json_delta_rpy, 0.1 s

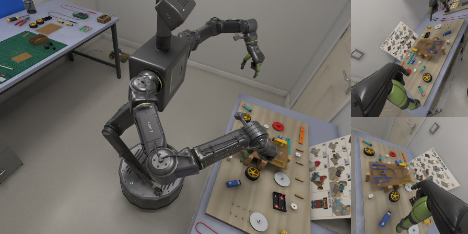R 530 -188 1046, -1 0 -100, 72 69 -1, 72, tips 15 -12 123, 15 105 124, 6 43 74, -10 40 66, -21 38 60. L 400 290 1111, -1 0 -100, -86 50 0, 49, tips 15 -2 124, 15 -90 125, 6 -44 74, -10 -40 66, -21 -39 59. Base. Camera 360 -762 1727, -20 66 -73, 91 40 10

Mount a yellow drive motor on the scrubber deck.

{"right": {"position": {"x": -7.8, "y": -7.4, "z": -0.8}, "rotation": {"roll": 0.0, "pitch": 0.0, "yaw": 0.3}}, "left": {"position": {"x": 12.0, "y": -8.8, "z": -6.6}, "rotation": {"roll": -1.6, "pitch": 0.3, "yaw": 1.2}, "grip": 0.56, "thumb": {"thumb_x": 0.0, "thumb_y": 1.6, "thumb_z": 0.0}, "index": {"index_x": 0.0, "index_y": -2.0, "index_z": 0.0}}}
